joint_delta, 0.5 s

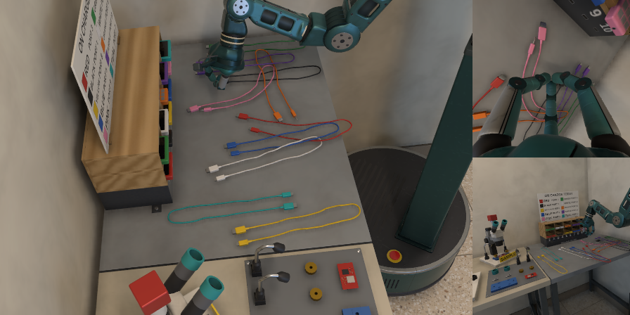R joints -30 24 93 25 -102 88, 503 253 82, 41 -6 -91, 51 -81 28, 4, tips 0 -10 152, 9 5 152, -9 5 153. Torso joints 645. Base. Camera -121 1105 1058, 35 -51 -78, -86 -50 -6

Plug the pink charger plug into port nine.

R567478487595455086499t500500499i500500500m500500500 B500500500
